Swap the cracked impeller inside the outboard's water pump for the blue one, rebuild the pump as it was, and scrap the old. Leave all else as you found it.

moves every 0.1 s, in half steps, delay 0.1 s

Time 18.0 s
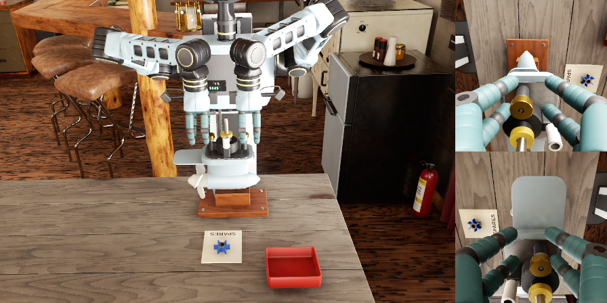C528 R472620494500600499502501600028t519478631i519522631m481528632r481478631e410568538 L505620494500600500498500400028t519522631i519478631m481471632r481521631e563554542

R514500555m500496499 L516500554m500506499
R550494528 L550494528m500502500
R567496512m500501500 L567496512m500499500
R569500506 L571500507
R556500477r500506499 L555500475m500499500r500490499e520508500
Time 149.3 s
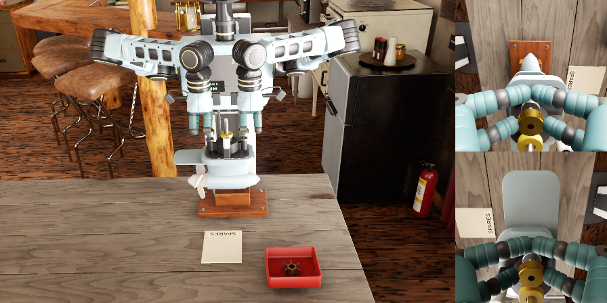C528 R476622497500600500502500600000t519494609i519508608m481519609r481481609e410568537 L508621496500600500498500400000t518506609i519493608m481480608r481519608e574568536

R501506502 L501504502
R501506502 L501506502
R501506502 L501506502
R499506503 L501506502
R499506503 L499504503
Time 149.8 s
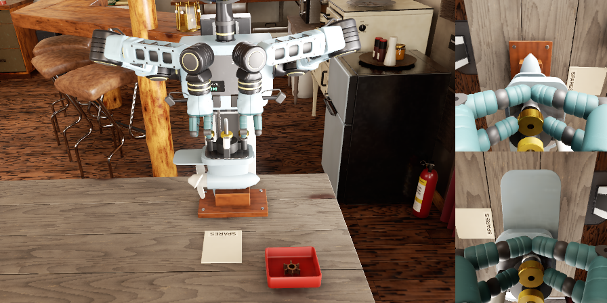C528 R476623497500600500502500600000t519494609i519508608m481519609r481481609e410569537 L508623496500600500498500400000t518506609i519493608m481480608r481519608e574568536

L499504503
hold
hold
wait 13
Lt500504505i500497504m500499504r500501504
Lt500517517i500482518m500486517r500515517
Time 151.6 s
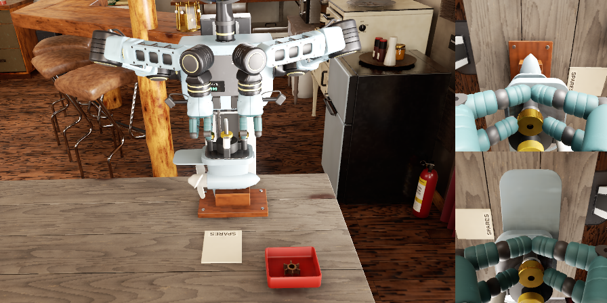C528 R476624497500600500502500600000t519494609i519508608m481519609r481481609e410569537 L508624496500600499498499400000t518506609i519493608m481480608r481519608e574569536

Lt500539523i500459524m500468523r500533523
Lt500552516i500449518m500461518r500540518
Li500461508m500466508r500534508
Lt500521499i500479500m500480501
Lt500509498i500488498
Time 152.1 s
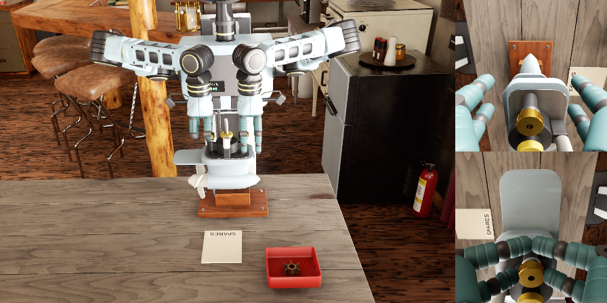C528 R476624497500600500502500600000t519494609i519508608m481519609r481481609e410569537 L508624496500600500498500400095t518557633i519446633m481443632r481557632e574569536

hold
hold
hold
hold
Rt500496505i500502504m500502504r500498504
Rt500481518i500518518m500515516r500485516
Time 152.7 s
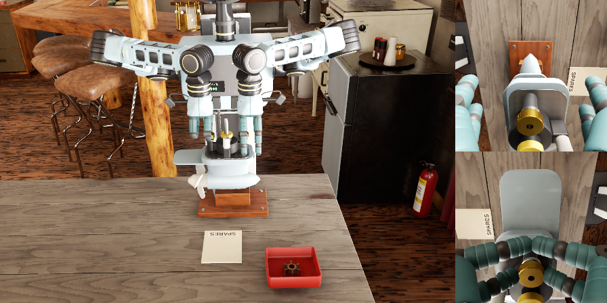C528 R476624497500600500502500600000t519494609i519508608m481519609r481481609e410569537 L508624496500600500498500400112t518566631i519435631m481434631r481566631e574569536

Rt500459523i500541524m500533522r500467522
Rt500451516i500551518m500539518r500461518
Rt500460505m500533508r500467508
Ri500521500
Rt500490498i500512498m500509499
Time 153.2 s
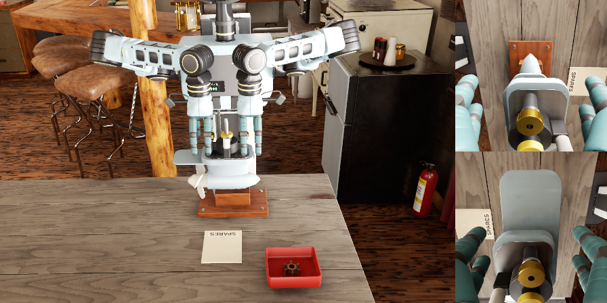C528 R476624497500600500502500600101t519440632i519557633m481561632r481439632e410569537 L508624496500600500498500400112t518566631i519435631m481434631r481566631e574569536

Rt500497499
Rt500502500i500500499m500496500r500503500 L501498502t500497500i500503500m500504500r500497500
R501492502t500512500i500490499m500488500r500512500 L501492502t500488500i500511500m500512500r500488500
R501484502m500488500 L502482504t500488500i500511500
R501476502t500510500i500489500m500489500r500511500 L502476504t500489499i500510499m500510499r500489499
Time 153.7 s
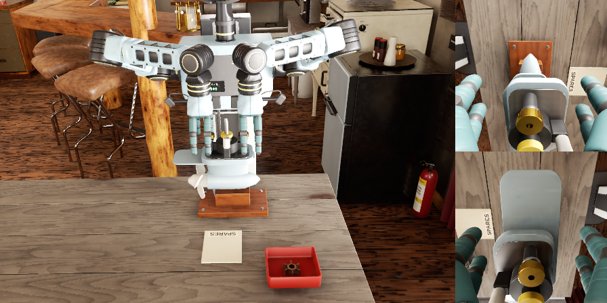C528 R476624497500600500502500600100t519442632i519558632m481558631r481441632e410569537 L508624496500600500498500400101t518558631i519441632m481441632r481559632e574569536

R502474504t500511500i500489500m500489500r500511500 L502472504t500489499i500510499m500510499r500490499
R503480503t500511500i500488500m500489500r500511500 L505478502t500488500i500510500m500511500r500489500
R508488503t500510500i500489500m500489500r500511500 L510488502t500487500i500512500m500512500r500488500
R512494501t500510500i500489500m500489500r500510500 L516496502t500487500i500512500m500512500r500488500
R516498502t500511500i500489500m500489500r500511500 L519498503t500488500i500511500m500512500r500488500
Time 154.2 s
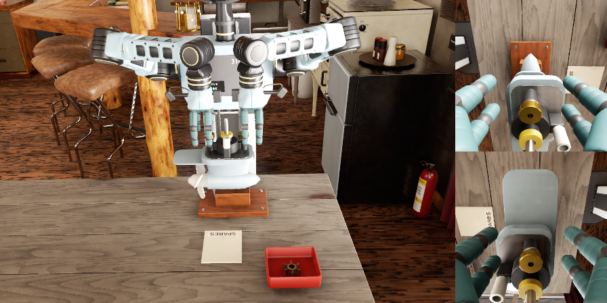C528 R476620497500600500502500600068t519458632i519542631m481542631r481457632e411568537 L509620496500600499498499400067t519540631i519456631m481457631r481543631e574567537

R516498502t500511500i500488500m500489500r500511500 L519498503t500488500i500511500m500512500r500488500
R517498503t500512500i500488500m500488500r500511500 L519498503t500488500i500512500m500512500r500488500
R516498502t500511500i500488500m500488500r500512500 L518500501t500495500i500512500m500512500r500488500
R516500502t500506499i500494499m500494499r500506499 L518500501t500495500i500507500m500505500r500495500
R512500501t500504499i500495499m500494499r500506499 Li500506500m500506500r500495500
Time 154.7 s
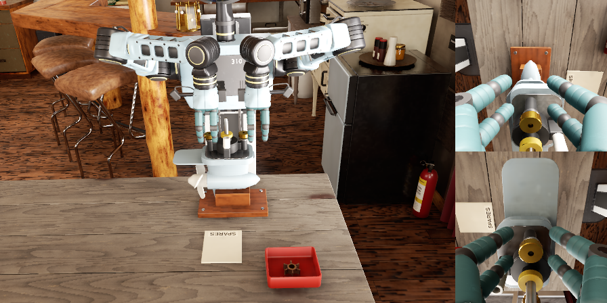C528 R480619497500600500502500600035t519475632i519526632m481526632r481473632e414567537 L513619496500600499498499400036t519525631i519473631m481473631r481526631e577568538

Rt500505498i500493498m500493498r500507498 Lt500495499i500508498m500509498r500492498
Rt500501500i500498500m500498500r500502500 L502498504t500499500i500503500m500503500r500497500
Rt500505499i500492498m500492498r500509498 Li500501500m500501500
Rt500499501i500501501m500501501r500500501
hold
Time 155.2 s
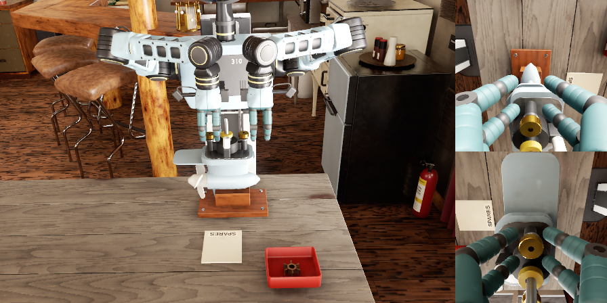C528 R481620497500600500502500600023t519480630i519519630m481519630r481480630e415567536 L514619496500600500498500400027t519521631i519478631m481479631r481522631e578568538

R500500511r500497501 L500500511
R499500531 L501500530
R491498539 L493500538502500499500
R470498520 L471498519
R451498502 L451498502
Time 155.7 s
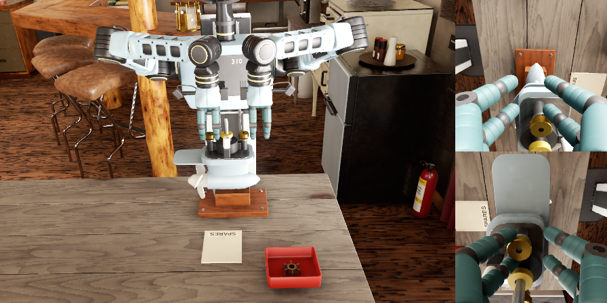C528 R480620501500600500502500600028t519477631i519522631m481522631r481478631e413567537 L514620500500600500498500400027t519522631i519478631m481479631r481522631e580568539

R434500505e451502522 L436500504
R429502503r500506499 L431500502
R444500468r500510498 L442498469r500495499
R479498444r500511498 L478496446r500492498
R525498458500500500500r500503499 L527500457499500503500r500496499
